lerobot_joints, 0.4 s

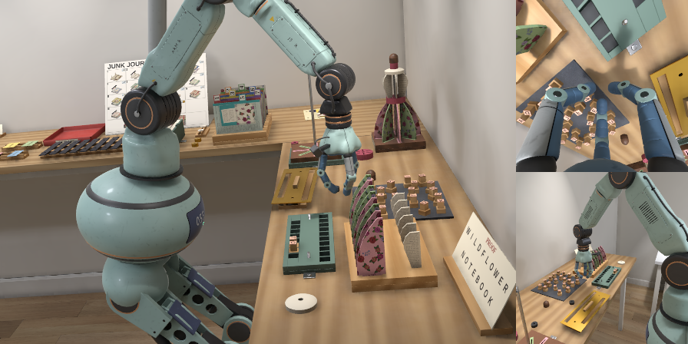R joints 14 24 106 4 41 -133, 439 -112 71, -1 0 -100, -45 89 1, 22, tips 0 -19 147, 17 10 147, -17 9 146. Torso joints 228. Base. Camera 525 -1549 604, -18 93 -31, 98 16 -11
{"j1.pos": 13.8, "j2.pos": 24.1, "j3.pos": 106.4, "j4.pos": 3.5, "j5.pos": 40.7, "j6.pos": -132.8, "grip.pos": 16, "thumb_x.pos": 0.0, "thumb_y.pos": -19.2, "thumb_z.pos": 146.7, "index_x.pos": 16.5, "index_y.pos": 9.6, "index_z.pos": 146.8, "middle_x.pos": -16.7, "middle_y.pos": 9.5, "middle_z.pos": 146.4, "t1.pos": 228.2, "forward.pos": 0.0, "left.pos": 0.0, "turn_left.pos": 0.0}

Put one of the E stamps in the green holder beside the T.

{"j1.pos": 7.7, "j2.pos": 29.0, "j3.pos": 98.4, "j4.pos": 2.4, "j5.pos": 43.3, "j6.pos": -149.9, "grip.pos": 16, "thumb_x.pos": 0.0, "thumb_y.pos": -20.1, "thumb_z.pos": 146.9, "index_x.pos": 16.4, "index_y.pos": 9.7, "index_z.pos": 147.4, "middle_x.pos": -16.6, "middle_y.pos": 9.3, "middle_z.pos": 146.4, "t1.pos": 228.2, "forward.pos": 0.0, "left.pos": 0.2, "turn_left.pos": 0.0}
